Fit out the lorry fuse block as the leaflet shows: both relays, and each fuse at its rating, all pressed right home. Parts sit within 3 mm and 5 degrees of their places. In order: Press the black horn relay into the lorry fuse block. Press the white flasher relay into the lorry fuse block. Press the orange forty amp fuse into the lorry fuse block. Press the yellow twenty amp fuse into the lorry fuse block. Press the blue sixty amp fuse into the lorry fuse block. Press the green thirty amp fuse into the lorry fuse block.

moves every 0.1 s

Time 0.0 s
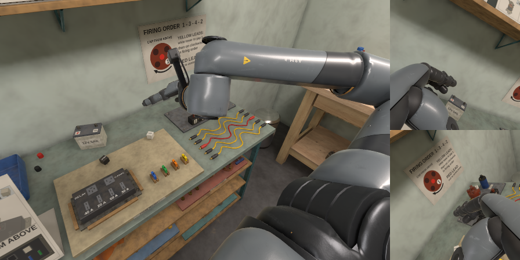C542 R478572361418547533545518587096t517487622i529606624m506607625r482607621e593543316 L396581299551541576580509441096t517513622i529394624m506393625r482393621e414611175 E455542

hold
E510502
E535509
E569517
E599525
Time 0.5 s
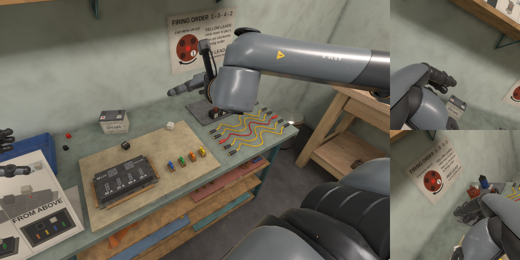C545 R502571363425547547560519578096t517487622i529606624m506607625r482607621e608542299 L410580317564541565568509427096t517513622i529394624m506393625r482393621e405610192 E465545

E618529
E619530
E603525
E571518
hold
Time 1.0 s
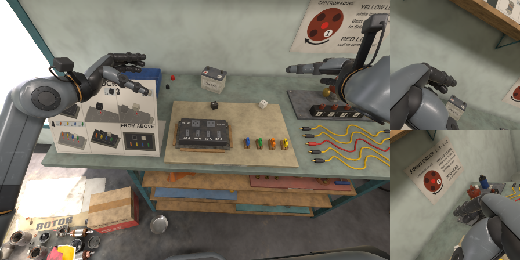C553 R572568345461547579592519535096t517487622i529606624m506607625r482607621e629539236 L469577354589541522520509403096t517513622i529394624m506393625r482393621e401607250 E496553

hold
hold
hold
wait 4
Rr501490501
Rr504458495
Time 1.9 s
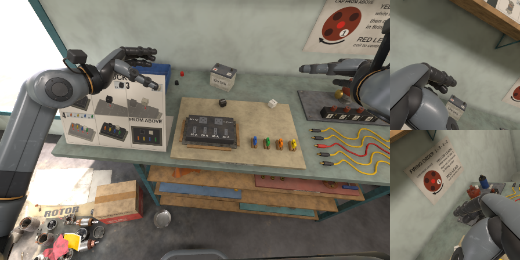C553 R576568343463547580593519532096t517487622i529606624m506607625r482604621e629539232 L473577355589541519517509402096t517513622i529394624m506393625r482393621e401607253 E498553

Rr505437468
Rr503450449
Rr501479455
hold
Rr500500492
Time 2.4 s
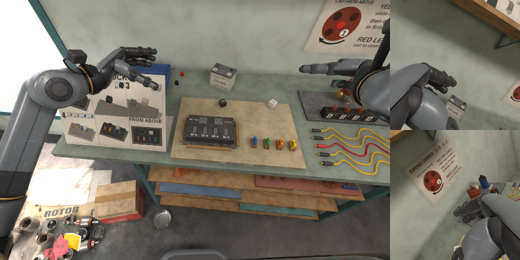C553 R576568343463547580593519532096t517487622i529606624m506607625r487540568e629539232 L473577355589541519517509402096t517513622i529394624m506393625r482393621e401607253 E498553

hold
R500499500t500506502i499494501m500494500r500500499 L500496495
R500498500t500511502i499489501m500488500 L500489488
R500497499t500512501i499489500m500488500 L501481479
R500498499t500512500i499488500m500488500 L501474470
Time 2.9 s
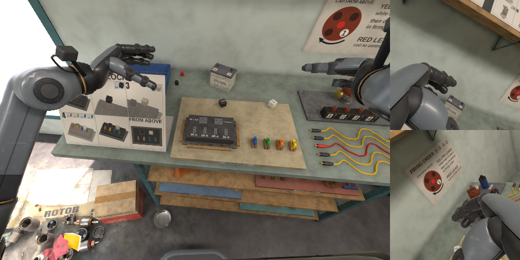C553 R576567343463547580593519532082t517497624i528595625m506596625r487540567e629539231 L473572350589540520517509402096t517513622i529394623m506393625r482393621e399605251 E498553

Rt500510500i499488500m500488500 L501470465
Rt500511500i499487500m500488500 L501469465e491494494
Rt500503500i500499500m500496500 L501474471e494495497
Rt500511499i500497500m500497499r500500499 L501481479e495495499
Rt500501500i500497500m500497500r500499500 L501489488e497497500
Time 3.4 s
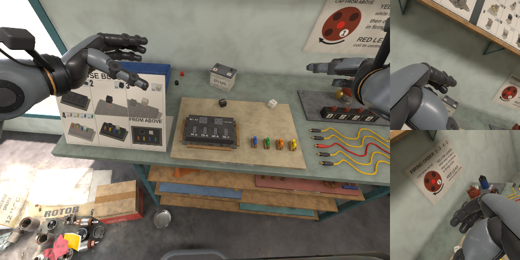C553 R576567343463547580593519532053t517513624i527582625m506583624r487540566e629539232 L474557333589541520518509402096t517513622i529394623m506393625r482393621e395602248 E498553

Rt500504500m500495500r500500501
Rt500506500i500497500m500497500r500501500 L500499500
Rt501520497i499492499m500492498r500500498
Rt500501500i500499500m500499500r500500499
Rr500500501 B505500495
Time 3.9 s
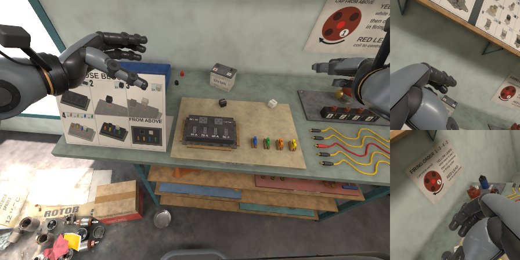C553 R576567343463547580593519532034t517525623i526575624m506575623r487540566e629539232 L474557332589541519517509402096t517513622i529394623m506393625r482393621e395602248 E498553

Rr500500501 B517500483
L500501502 B532499468
R501503506 B545498455
R502504508 L502503509 B551498450
L503502506 B550498452
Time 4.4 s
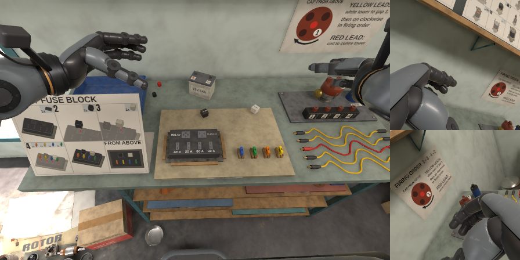C553 R576567342463547580593518532046t517516624i526578625m506578624r487540567e629539230 L474557332589540519517509402096t517513622i529394623m506393625r482393621e394601242 E498553

B543498459
B530499471
B515500488
R498497494 L498497493
hold
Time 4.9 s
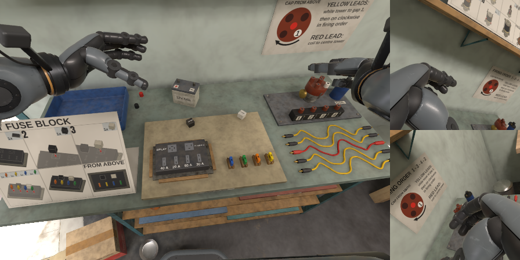C553 R576567343463547580593519532046t517516624i526578625m506578624r487540567e629539231 L474557332589541519517509402096t517513622i529394623m506393625r482393621e394602249 E498553

hold
hold
hold
hold
R500499499
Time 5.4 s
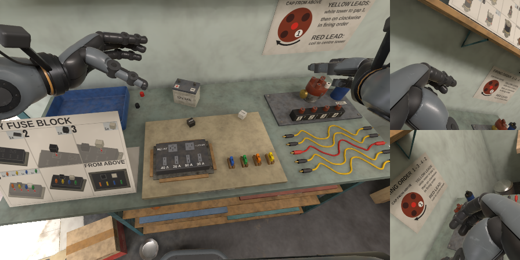C553 R576567343463547580593519532046t517516624i526578625m506578624r487540567e629539231 L474557332589541519517509402096t517513622i529394623m506393625r482393621e394601248 E498553

hold
L499500499
hold
R500501501500500501500 L501500501
R500502500500500504500
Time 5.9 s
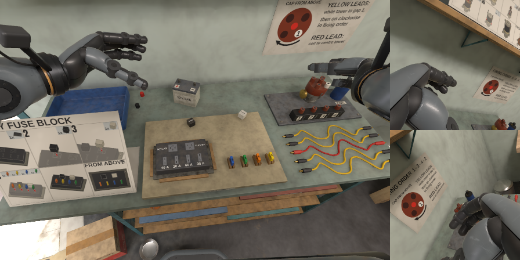C553 R576567343463546580593519532046t517516624i526578625m506578624r487540567e629539231 L474557332589540519517509402096t517513622i529394623m506393625r482393621e395602248 E498553

R499503500499500509500
R498505501499501514500e502511496
R497506502499501520500e501515496
R495506503499501526500e501518494
R492505504499502532500e502524493
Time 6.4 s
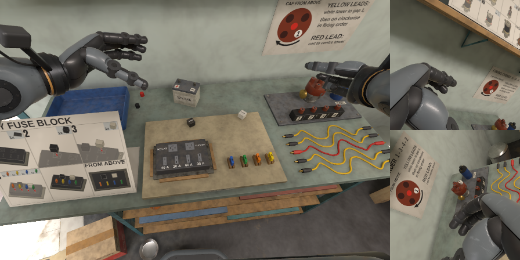C553 R573569344450531581580553529046t517516624i526578625m506578624r487540567e630546229 L474557332589541519517509402096t517513622i529394623m506393625r482393621e395602248 E498553

R489503506500502537500e501530495
R487499508500502542500e499534498
R485494511500502549500e498538499
R485489514500502553500e496541502
R487485517500503558500
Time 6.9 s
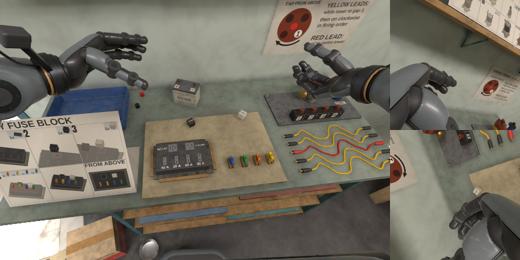C553 R566564350448482583509596526046t517516624i526578625m506578624r487540567e629564229 L474557332589541520517509402096t517513622i529394623m506393625r482393621e395602248 E498553

R488482520499503562500
R490482524497503565500e486548518
R492485529495503567500e482547525
R491492533492502568500e476547530
R486501537488501568500e471545536
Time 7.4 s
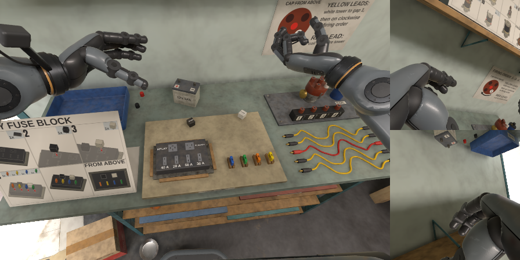C553 R562556366500457590411541519046t517516624i526578625m506578624r487540567e621589241 L474557332589541520517509402096t517513622i529394623m506393625r482393621e394602248 E498553

R477512540483499566500e466541541
R464522541479497563500e462535544
R447532540475496558500e458528546
R429540535471494552500e456520546
R415546527467493545500e456512545
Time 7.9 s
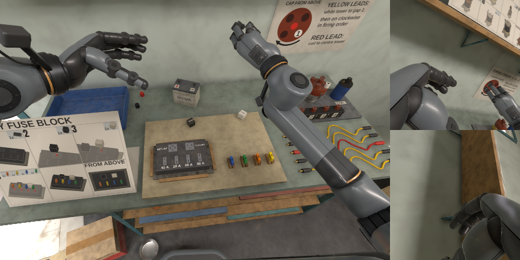C553 R536574387513516598418446520046t517516624i526578625m506578624r487540567e599606265 L474557332589541520517509402096t517513622i529394623m506393625r482393621e394602248 E498553

R411552517465496535500e458504543
R417562509463500524500e463497540
R433568502464503513500e469492535
R452570496466506503500e475489529
R468566490470507496500e480488525
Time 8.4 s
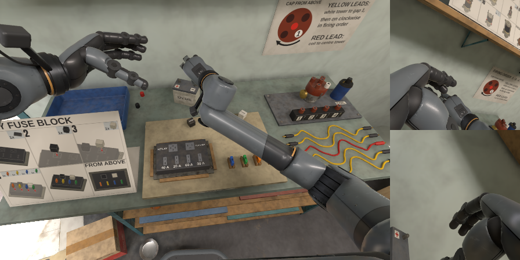C553 R501608390504571570438447558046t517516624i526578625m506578624r487540567e580605285 L474557332589540520517509402096t517513622i529394623m506393625r482393621e395602248 E498553

R479559485474508492500e483488521
R487551483477508490500e484488518
R493543483480507490500e485489516
R497534484484506490500e487490513
R501526486487506491500e489492510
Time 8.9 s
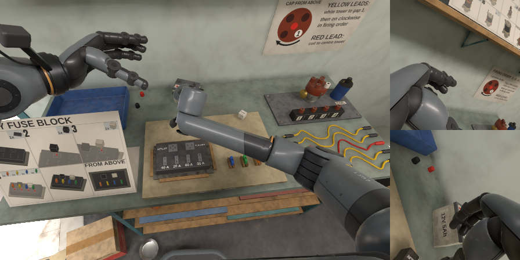C553 R495637379528590533443488581046t517516624i526578625m506578624r487540567e571599294 L474557332589540520517509402096t517513622i529394623m506393625r482393621e395602248 E498553

R502519489491505492500e491493508
R502513491494503494500e494495506
R502507495496502497500e497497503
R501502498498501499500
hold
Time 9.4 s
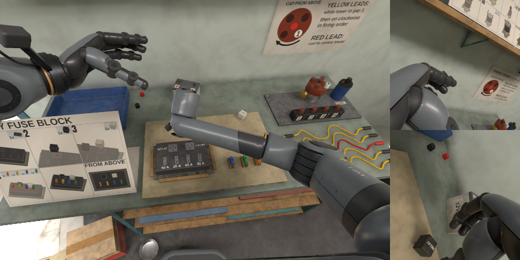C553 R496642376537590523447500585046t517516624i526578625m506578624r487540567e568597297 L474557332589540519517509402096t517513622i529394623m506393625r482393621e395602248 E498553

hold
R500500500
hold
R500504500
R501512501
R501519502
R501524502
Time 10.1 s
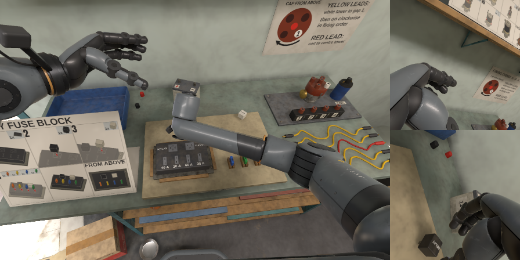C553 R496647376537590523447500585046t517516624i526578625m506578624r487540567e568598296 L474557332589540519517509402096t517513622i529394623m506393625r482393621e395602248 E498553

R501524502500500500500
R501522501
R500517500t500506500i500496500m500496500
R500510499i500495500m500495500
Rt500506500i500495500
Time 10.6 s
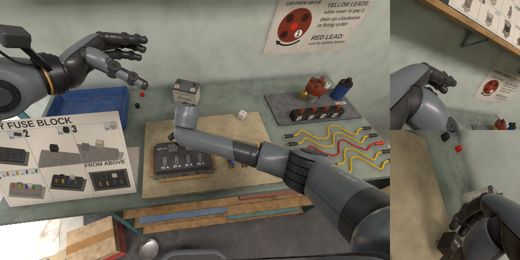C553 R497657377537590523447500585041t517518624i526576625m506576624r487540567e565600294 L474557332589541519517509402096t517513622i529394623m506393625r482393621e395602248 E498553

Rt500505500i500495500m500495500
R500500500i500495500m500496500
Rt500504500i500495500m500495500
Rt500504500i500495500m500495500
Rt500504500i500495500m500496500
